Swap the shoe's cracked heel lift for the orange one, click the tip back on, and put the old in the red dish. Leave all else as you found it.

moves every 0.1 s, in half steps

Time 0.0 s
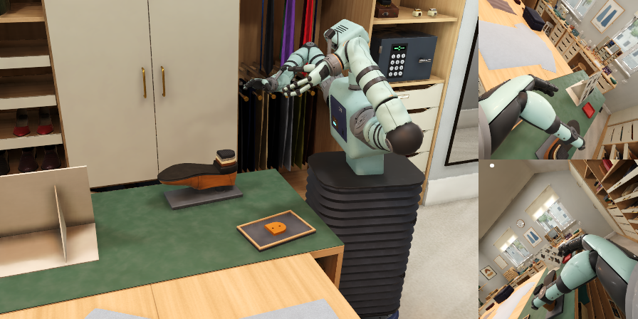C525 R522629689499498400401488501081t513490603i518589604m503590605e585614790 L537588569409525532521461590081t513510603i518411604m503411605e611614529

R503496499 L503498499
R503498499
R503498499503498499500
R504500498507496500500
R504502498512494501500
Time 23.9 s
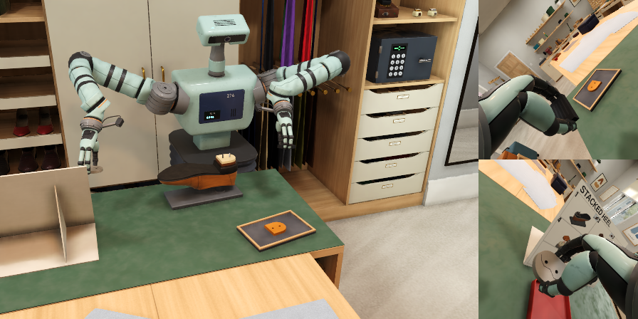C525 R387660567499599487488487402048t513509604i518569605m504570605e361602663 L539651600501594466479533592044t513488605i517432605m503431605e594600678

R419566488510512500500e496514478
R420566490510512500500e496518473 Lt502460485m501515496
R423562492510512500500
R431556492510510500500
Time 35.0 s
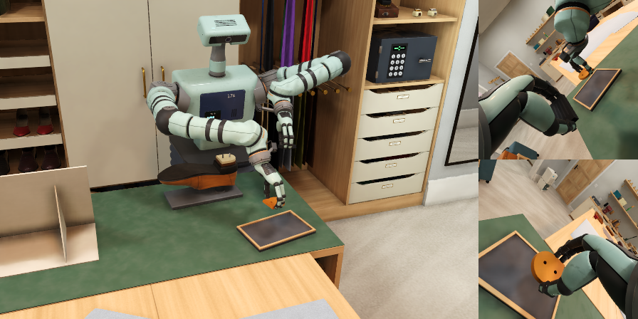C525 R527669545505600494549492413048t513508605i518568605m503569605e444628597 L540651600501594466479533592045t512488605i517432605m503431605e595600678

R465410551482502483500
R463412555482502483500
R462414556482504483500
R463418559482504483500e442470507
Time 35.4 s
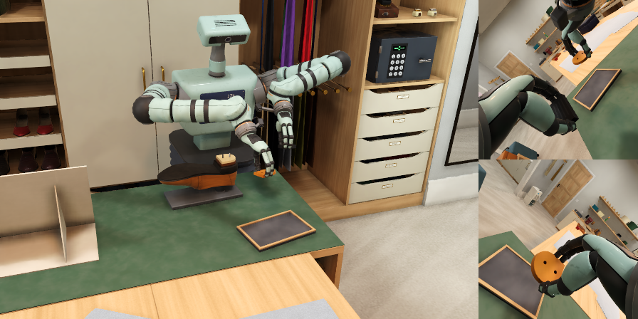C525 R520650555517596479545473415048t513508605i518568605m503569605e428619597 L540651600501594466479533592045t512488605i517432605m503431605e595600678

R458428566487504487500e443474510
R454440572491504492500
R449462579498504499500
R447484585507504504500
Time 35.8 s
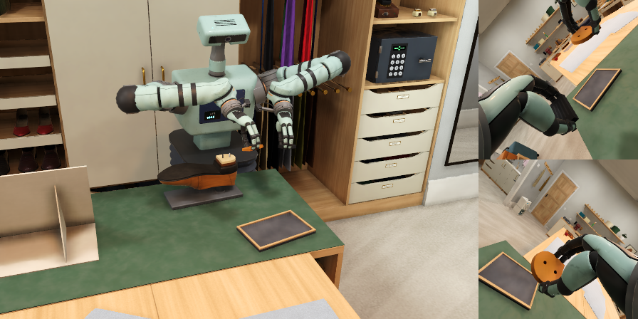C525 R510638570523593471540464416048t513508605i518568605m503569605e416612600 L540651600501594466479533592045t512488605i517432605m503431605e594600678

R447506585515504510500
R448524581522506515500
R451538576524506518500
R456546572525504520500
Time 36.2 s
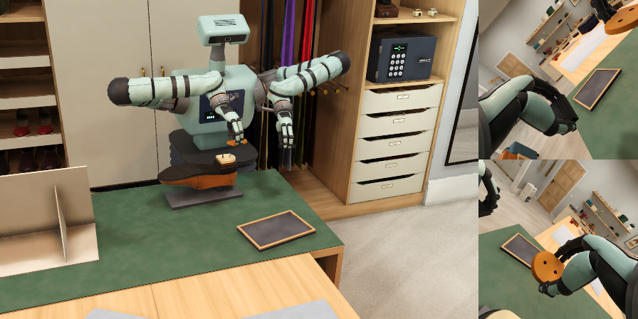C525 R499643588514597483539478411048t513508605i518568605m503569605e410607602 L540651600501594466479533592045t512488605i517432605m503431605e594600678

R461546561525504520500
R469542549522502517500
R478532536515502513500
R486520524512502508500
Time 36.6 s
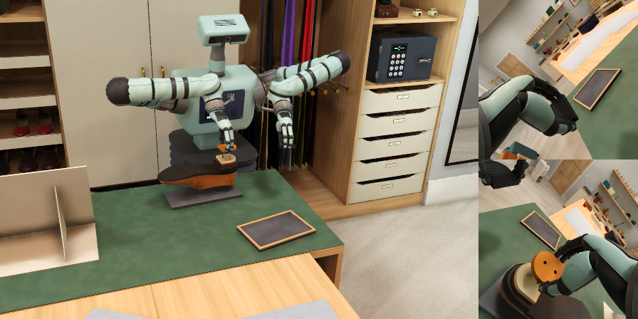C525 R491652599502600497539496408048t513508605i518568605m503569605e409608603 L540651600501594466479533592045t512488605i517432605m503431605e594600678

R494508513507500504500
R498502506503500502500
hold
hold
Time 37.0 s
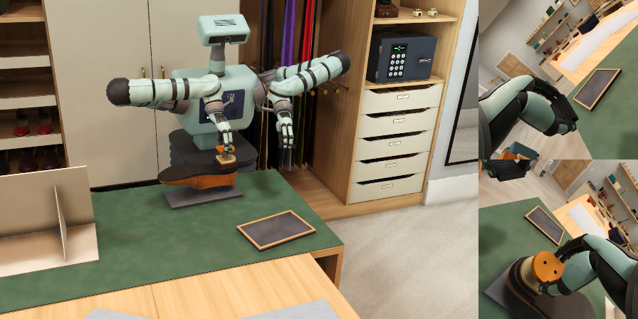C525 R491654601500600500538500408048t513508605i518568605m503569605e409608602 L540651600501594466479533592045t512488605i517432605m503431605e594600678

hold
hold
R499496502
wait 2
R499504502498500499500
R501510503498502496500
R501512503
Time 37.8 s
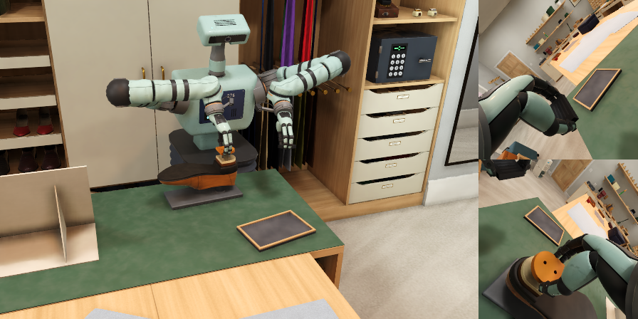C525 R491655600502600500538499407048t513508605i518568605m503569605e409609602 L540651600501594466479533592045t512488605i517432605m503431605e594600678

R501510503
R501510503
R499508502
R499506502
